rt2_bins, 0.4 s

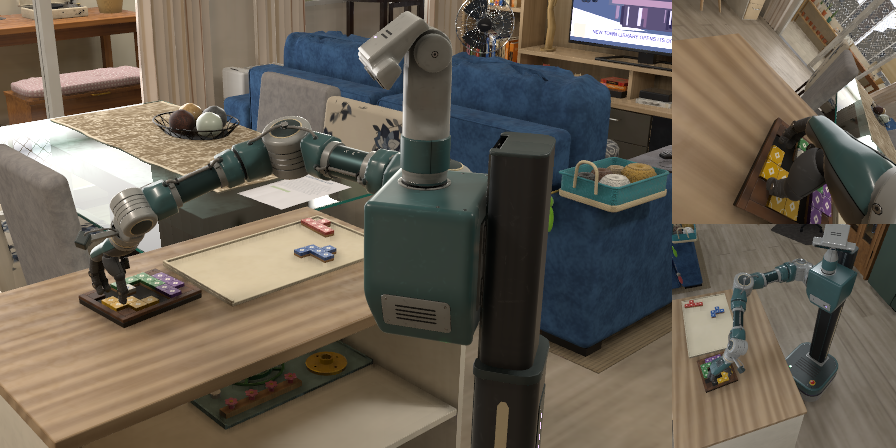R 715 -114 48, -3 -6 -100, 91 -42 -1, 54, tips 16 12 125, 24 81 125, 6 81 126, -10 41 66, -21 39 60. Base. Camera -241 1220 788, 32 -88 -35, -94 -34 0

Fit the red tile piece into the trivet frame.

0 102 70 142 129 127 80 137 128 126 128 128 129 128 128 128 128 128 128 128 128 129 128 128 128 128
